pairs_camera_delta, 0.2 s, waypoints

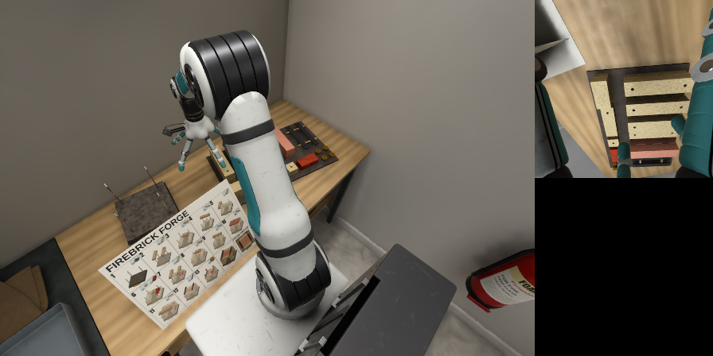R -229 -104 884, 1 61 79, 50 -69 53, 158, tips 0 -119 127, 113 -37 129, 44 60 147, -44 60 147, -113 -37 129. Base. Camera 900, 0 -61 -80

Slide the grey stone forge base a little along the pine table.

position x=-101 y=+22 z=-4 rotation rx=-0.5 ry=-12.8 rz=-15.8 thumb thumb_x=+0 thumb_y=+0 thumb_z=+0 index index_x=+0 index_y=+0 index_z=+0 middle middle_x=+0 middle_y=+0 middle_z=+0 ring ring_x=+0 ring_y=+0 ring_z=+0 little little_x=+0 little_y=+0 little_z=+0 | base forward=+0 left=+0 turn_left=+0.0
